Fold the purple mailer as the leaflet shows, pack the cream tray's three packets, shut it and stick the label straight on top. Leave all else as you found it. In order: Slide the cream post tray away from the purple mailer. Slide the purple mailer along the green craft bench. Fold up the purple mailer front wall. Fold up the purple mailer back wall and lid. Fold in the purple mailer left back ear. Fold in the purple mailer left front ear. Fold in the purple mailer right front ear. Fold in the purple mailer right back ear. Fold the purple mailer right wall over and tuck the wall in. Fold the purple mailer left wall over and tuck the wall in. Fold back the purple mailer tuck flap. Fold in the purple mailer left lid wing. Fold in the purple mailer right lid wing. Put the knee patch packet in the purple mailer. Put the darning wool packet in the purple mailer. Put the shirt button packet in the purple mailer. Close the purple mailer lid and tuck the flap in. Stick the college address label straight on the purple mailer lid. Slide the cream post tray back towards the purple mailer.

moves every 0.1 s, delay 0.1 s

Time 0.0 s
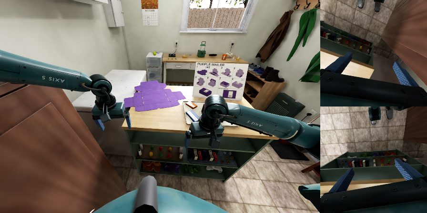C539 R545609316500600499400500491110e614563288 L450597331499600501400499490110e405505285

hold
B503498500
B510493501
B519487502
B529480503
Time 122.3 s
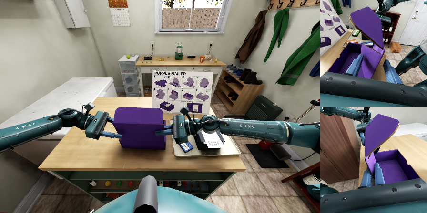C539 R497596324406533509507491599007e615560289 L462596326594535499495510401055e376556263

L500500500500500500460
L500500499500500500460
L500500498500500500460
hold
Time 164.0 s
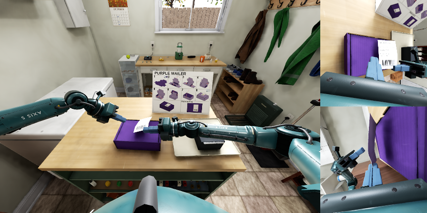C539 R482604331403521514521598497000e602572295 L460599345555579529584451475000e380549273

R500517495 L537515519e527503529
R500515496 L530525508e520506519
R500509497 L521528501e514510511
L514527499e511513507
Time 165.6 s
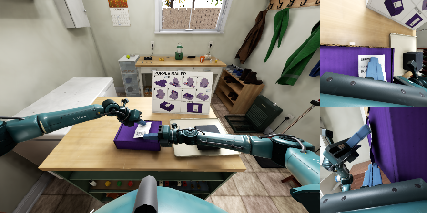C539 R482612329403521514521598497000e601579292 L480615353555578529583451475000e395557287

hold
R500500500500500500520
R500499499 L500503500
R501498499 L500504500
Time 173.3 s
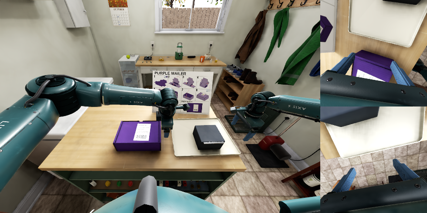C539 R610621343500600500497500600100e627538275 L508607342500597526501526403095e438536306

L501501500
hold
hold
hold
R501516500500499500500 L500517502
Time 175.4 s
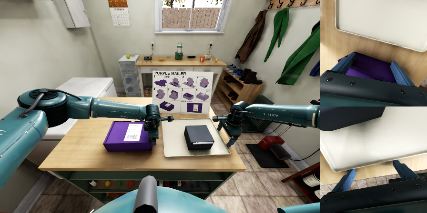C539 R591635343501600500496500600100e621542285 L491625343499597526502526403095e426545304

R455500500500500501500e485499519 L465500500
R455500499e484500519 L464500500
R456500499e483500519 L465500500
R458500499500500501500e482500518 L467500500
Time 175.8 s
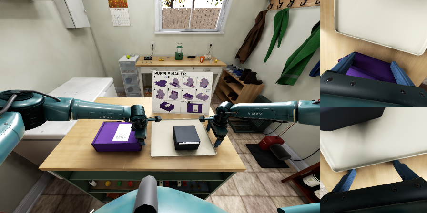C539 R574635342501600500497500600100e614541293 L477626342500597526502526403095e413543300

R460500500e482500518 L469500501
R464500500e483501516 L472501500
R468499500500500501500e484501513 L475501500
R474499499e486500510 L480500500501499500500
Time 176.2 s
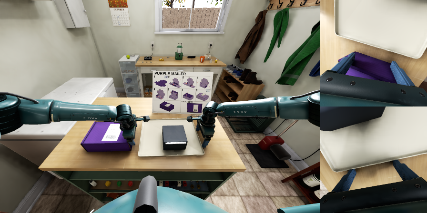C539 R559635342501600500497500600100e607541300 L464626342500597525502525403095e404542295

R479499500e489500508 L485499500
R485499500e492500506 L490500500
R490499500 L493500500
R494499500
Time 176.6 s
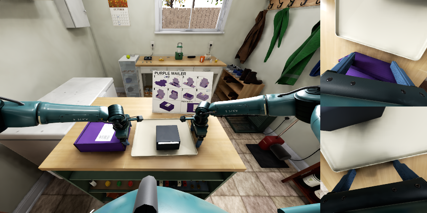C539 R551635342501600500497500600100e602541303 L457625342500596526503526404095e399541292

hold
hold
R502497500 L505493500
R507491499 L509484500
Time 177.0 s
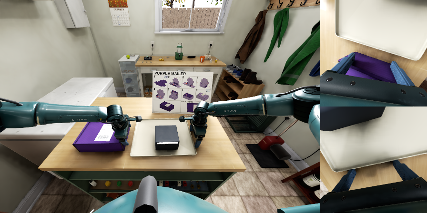C539 R550635342501600500497500600100e602541303 L456625342500597526503526404095e398542292

R510474492 L509470500e503481501
R509457484 L506461499
R507447480e522475479 L503456495
R507446479e520475478 L501456489
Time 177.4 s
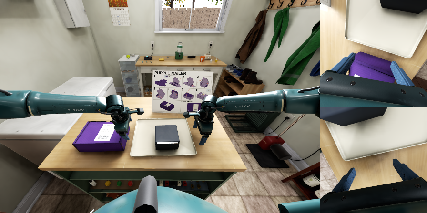C539 R554622338500600500497500600100e608536299 L460612342500596526503526404095e399534292

R507447479e519478477 L499457484
R507451480 L498458479
R504468488 L497458477
R502489495 L497462478499501501500
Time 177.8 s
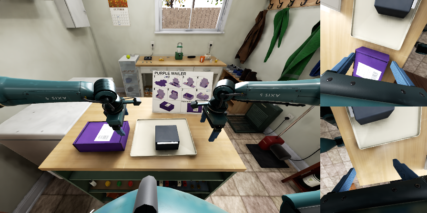C539 R556601330500600501497499600100e616528289 L459594335500596527504527404095e395526287

L498476487
L499491495
R500500500
hold
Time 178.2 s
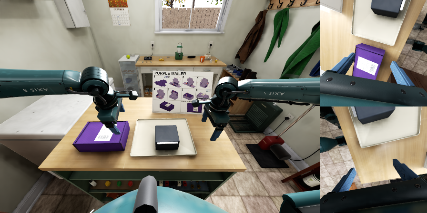C539 R557600329500600500497500600100e617527288 L459585330499597526502526403095e392521283

hold
hold
hold
R500499501
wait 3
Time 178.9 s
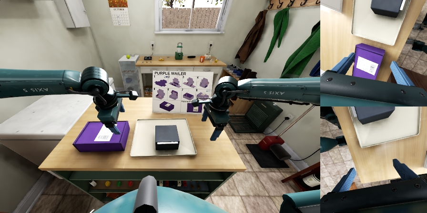C539 R557599330500600500497500600100e617527288 L459585330499597526502526403095e392521283

hold
hold
hold
hold
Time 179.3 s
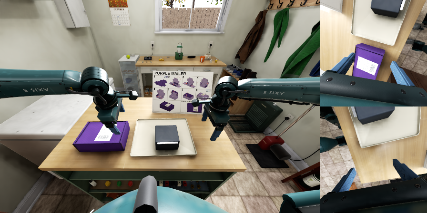C539 R557599330500600500497500600100e617527288 L459585330499597526502526403095e392521283

hold
hold
hold
hold
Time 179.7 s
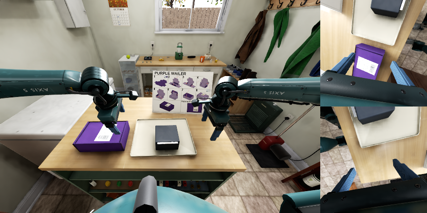C539 R557599330500600500497500600100e617527288 L459585330499597526502526403095e392521283

done
